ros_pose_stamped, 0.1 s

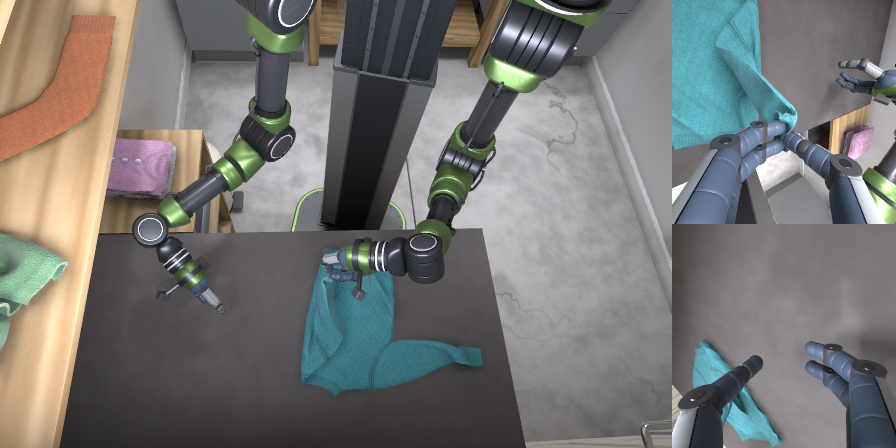R 487 -310 86, 23 36 -90, -51 -75 -43, 45, tips 0 -32 146, 12 31 147, -12 30 146. L 401 -38 231, 0 -47 -88, -1 -88 47, 0, tips 0 7 143, 12 -7 145, -12 -7 145. Base. Camera 734 -39 1186, -42 -1 -91, -17 98 7
right_pose: {position: {x: 0.4873, y: -0.3097, z: 0.0863}, orientation: {x: -0.933, y: 0.285, z: -0.060, w: 0.210}}
right_gripper: {position: 0.0451}
right_thumb: {thumb_x: 0.0000, thumb_y: -0.0317, thumb_z: 0.1455}
right_index: {index_x: 0.0115, index_y: 0.0306, index_z: 0.1467}
right_middle: {middle_x: -0.0115, middle_y: 0.0305, middle_z: 0.1465}
left_pose: {position: {x: 0.4007, y: -0.0382, z: 0.2306}, orientation: {x: 0.970, y: -0.004, z: -0.001, w: 0.242}}
left_gripper: {position: 0.0000}
left_thumb: {thumb_x: 0.0000, thumb_y: 0.0066, thumb_z: 0.1433}
left_index: {index_x: 0.0115, index_y: -0.0071, index_z: 0.1455}
left_middle: {middle_x: -0.0115, middle_y: -0.0069, middle_z: 0.1451}
base: {forward: 0.0000, left: 0.0000, turn_left: 0.000}

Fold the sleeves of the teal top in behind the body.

right_pose: {position: {x: 0.4873, y: -0.3097, z: 0.0862}, orientation: {x: -0.933, y: 0.285, z: -0.060, w: 0.210}}
right_gripper: {position: 0.0454}
right_thumb: {thumb_x: 0.0000, thumb_y: -0.0312, thumb_z: 0.1455}
right_index: {index_x: 0.0115, index_y: 0.0304, index_z: 0.1467}
right_middle: {middle_x: -0.0115, middle_y: 0.0303, middle_z: 0.1465}
left_pose: {position: {x: 0.3950, y: -0.0751, z: 0.2356}, orientation: {x: 0.966, y: -0.020, z: -0.005, w: 0.256}}
left_gripper: {position: 0.0003}
left_thumb: {thumb_x: 0.0000, thumb_y: 0.0008, thumb_z: 0.1408}
left_index: {index_x: 0.0115, index_y: -0.0028, index_z: 0.1438}
left_middle: {middle_x: -0.0115, middle_y: -0.0022, middle_z: 0.1432}
